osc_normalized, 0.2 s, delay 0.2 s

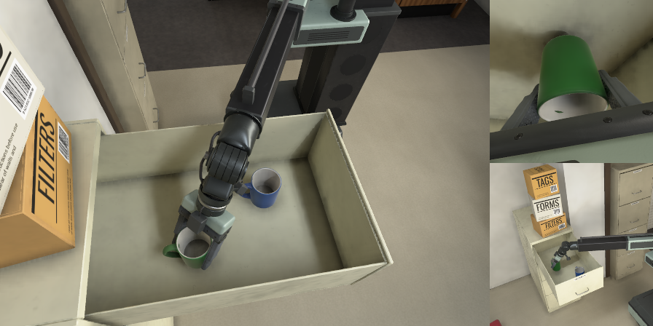R 538 871 74, 38 36 -86, -69 73 0, 79. Camera 483 1083 791, -13 -51 -85, -98 17 5

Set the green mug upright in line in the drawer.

[-0.205, -0.129, -0.004, 0.000, 0.000, 0.000, -0.26]
